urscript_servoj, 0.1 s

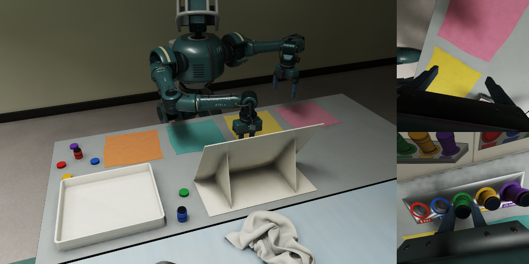R joints 82 20 -80 74 81 -95 68, 540 -89 63, -1 0 -100, -25 -97 0, 33. L joints 97 59 -82 115 -80 102 -33, 399 250 170, -1 0 -100, 100 -1 -1, 110. Torso joints 253. Base. Camera 1371 -813 807, -73 43 -53, 52 85 -2
servoj([1.4301, 0.3496, -1.3991, 1.2938, 1.4155, -1.6556, 1.1795]) # right
rq_move(179) # right
servoj([1.6982, 1.0316, -1.4225, 2.0072, -1.3968, 1.7814, -0.5772]) # left
rq_move(0) # left
set_torso([0.253])
set_base([0.000, 0.000, 0.0000])

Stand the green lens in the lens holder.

servoj([1.4165, 0.3495, -1.4034, 1.2923, 1.4057, -1.6427, 1.1781]) # right
rq_move(255) # right
set_base([0.000, 0.000, 0.0001])
